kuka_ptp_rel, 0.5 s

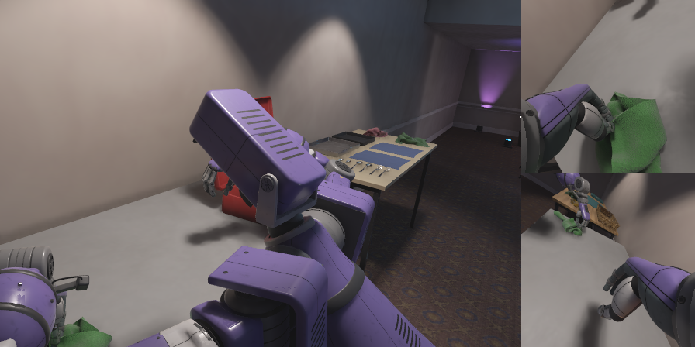R joints 132 85 -72 103 119 -77 -33, 470 -333 182, 5 7 -100, 57 81 9, 30, tips 15 25 124, 21 69 125, 4 69 125, -13 69 122. L joints 120 69 -79 115 89 -66 0, 500 221 42, -10 10 -99, -69 71 14, 0, tips 16 -42 122, 20 -57 125, 5 -55 123, -13 -53 122. Torso joints 251. Base. Camera -65 598 604, 38 -87 -31, -90 -42 9

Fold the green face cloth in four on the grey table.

R: GRIP(29.7)
L: PTP_REL {A1 0.43, A2 0.63, A3 0.80, A4 0.25, A5 1.18, A6 -0.23, A7 -0.91}
L: SET_thumb({thumb_x -0.2, thumb_y -1.6, thumb_z -0.8})
L: SET_index({index_x -0.3, index_y 2.4, index_z -0.9})
L: SET_middle({middle_x 0.4, middle_y 1.8, middle_z -0.1})
L: SET_ring({ring_x 0.0, ring_y 0.9, ring_z 0.1})
